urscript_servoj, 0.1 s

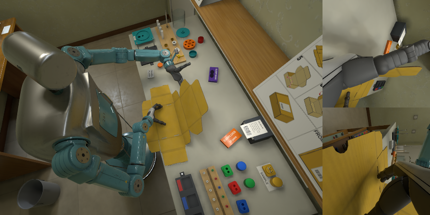R joints 26 24 -71 109 -5 -44 -16, 390 25 12, 68 -1 -73, 5 100 4, 96, tips 12 -14 122, 19 106 124, 4 106 125. L joints 48 31 -48 56 135 -69 56, 539 116 178, -16 -90 41, -37 44 82, 96, tips 116 -11 66, 23 -120 117, 4 -131 118. Torso joints 341. Base. Camera 388 -440 993, 1 47 -88, 96 -26 -13
servoj([0.4558, 0.4247, -1.2439, 1.9010, -0.0791, -0.7612, -0.2846]) # right
rq_move(0) # right
set_thumb([0.012, -0.014, 0.122]) # right
set_index([0.019, 0.106, 0.124]) # right
set_middle([0.004, 0.106, 0.125]) # right
servoj([0.8440, 0.5451, -0.8377, 0.9714, 2.3592, -1.2063, 0.9786]) # left
rq_move(0) # left
set_thumb([0.116, -0.011, 0.066]) # left
set_index([0.023, -0.120, 0.117]) # left
set_middle([0.004, -0.131, 0.118]) # left
set_torso([0.341])
set_base([0.000, 0.000, 0.0000])

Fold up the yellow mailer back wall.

servoj([0.4515, 0.4239, -1.2500, 1.8756, -0.0716, -0.7498, -0.2815]) # right
rq_move(15) # right
set_thumb([0.027, -0.009, 0.123]) # right
set_index([0.027, 0.105, 0.124]) # right
servoj([0.8465, 0.5451, -0.8388, 0.9707, 2.3598, -1.2085, 0.9838]) # left
rq_move(2) # left
set_thumb([0.117, -0.011, 0.066]) # left
set_middle([0.004, -0.121, 0.123]) # left
